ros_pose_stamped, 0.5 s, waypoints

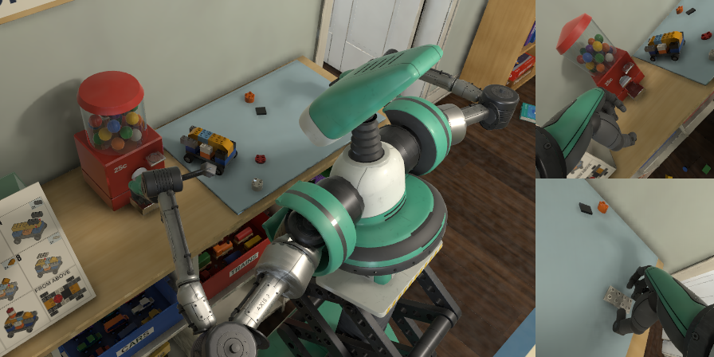R 418 -459 26, 0 0 -100, 100 7 0, 26, tips 16 18 106, 16 75 108, 6 44 75, -10 40 66, -21 39 59. L 394 334 178, 0 -1 -100, -93 38 0, 29, tips 15 -17 124, 15 -77 125, 6 -44 74, -10 -41 66, -22 -39 60. Base. Camera -280 829 1140, 42 -55 -72, -75 -66 6
right_pose: {position: {x: 0.4178, y: -0.4595, z: 0.0255}, orientation: {x: 0.681, y: 0.732, z: 0.000, w: 0.002}}
right_gripper: {position: 0.0265}
right_thumb: {thumb_x: 0.0165, thumb_y: 0.0180, thumb_z: 0.1062}
right_index: {index_x: 0.0164, index_y: 0.0753, index_z: 0.1075}
right_middle: {middle_x: 0.0063, middle_y: 0.0436, middle_z: 0.0746}
right_ring: {ring_x: -0.0097, ring_y: 0.0401, ring_z: 0.0661}
right_little: {little_x: -0.0215, little_y: 0.0392, little_z: 0.0593}
left_pose: {position: {x: 0.3935, y: 0.3337, z: 0.1779}, orientation: {x: 0.557, y: -0.830, z: 0.002, w: 0.001}}
left_gripper: {position: 0.0289}
left_thumb: {thumb_x: 0.0146, thumb_y: -0.0166, thumb_z: 0.1242}
left_index: {index_x: 0.0149, index_y: -0.0773, index_z: 0.1254}
left_middle: {middle_x: 0.0061, middle_y: -0.0437, middle_z: 0.0739}
left_ring: {ring_x: -0.0101, ring_y: -0.0405, ring_z: 0.0657}
left_little: {little_x: -0.0216, little_y: -0.0393, little_z: 0.0598}
base: {forward: 0.0000, left: 0.0000, turn_left: 0.000}

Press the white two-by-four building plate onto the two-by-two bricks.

right_pose: {position: {x: 0.4184, y: -0.4587, z: -0.0013}, orientation: {x: 0.681, y: 0.732, z: 0.000, w: 0.002}}
right_gripper: {position: 0.0208}
right_thumb: {thumb_x: 0.0164, thumb_y: 0.0232, thumb_z: 0.1062}
right_index: {index_x: 0.0165, index_y: 0.0695, index_z: 0.1075}
right_middle: {middle_x: 0.0064, middle_y: 0.0428, middle_z: 0.0741}
right_ring: {ring_x: -0.0098, ring_y: 0.0404, ring_z: 0.0661}
right_little: {little_x: -0.0206, little_y: 0.0395, little_z: 0.0598}
left_pose: {position: {x: 0.3932, y: 0.3335, z: 0.1784}, orientation: {x: 0.557, y: -0.830, z: 0.002, w: 0.001}}
left_gripper: {position: 0.0292}
left_thumb: {thumb_x: 0.0147, thumb_y: -0.0167, thumb_z: 0.1242}
left_index: {index_x: 0.0150, index_y: -0.0767, index_z: 0.1254}
left_middle: {middle_x: 0.0066, middle_y: -0.0432, middle_z: 0.0743}
left_ring: {ring_x: -0.0101, ring_y: -0.0406, ring_z: 0.0658}
left_little: {little_x: -0.0210, little_y: -0.0395, little_z: 0.0593}
base: {forward: 0.0001, left: 0.0005, turn_left: 0.001}
